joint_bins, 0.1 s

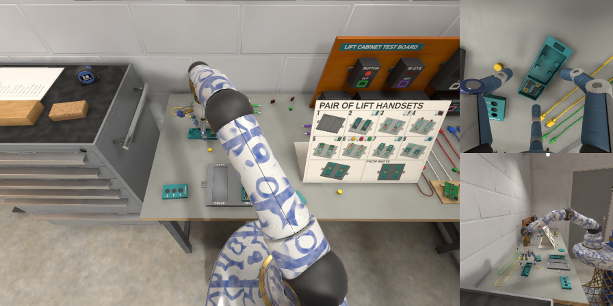R joints -32 59 -17 59 16 65 19, 616 248 53, -1 0 -100, 100 -5 -1, 87, tips 0 -52 147, 44 26 146, -45 26 147. Torso joints 513. Base. Camera 13 151 726, 58 0 -82, 0 -100 0

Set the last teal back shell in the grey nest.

129 131 128 124 128 129 128 157 128 128 128 128 128 128 128 128 128 128 128 128 128
